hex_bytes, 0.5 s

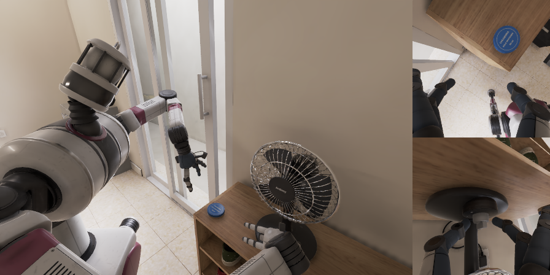R 209 572 452, 21 68 70, -95 -2 31, 40, tips 0 -30 145, 23 103 129, 0 28 146, -23 103 129. L -78 521 732, 23 97 -6, -28 1 -96, 98, tips 0 58 145, 23 -103 129, 0 -57 147, -23 -101 131. Camera 629, -2 39 92, 100 5 0

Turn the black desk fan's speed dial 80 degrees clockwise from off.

7FD7F880C800800800E9B800893806800800800800779800800800800800800800800800800385800800800800800800800800800800800800
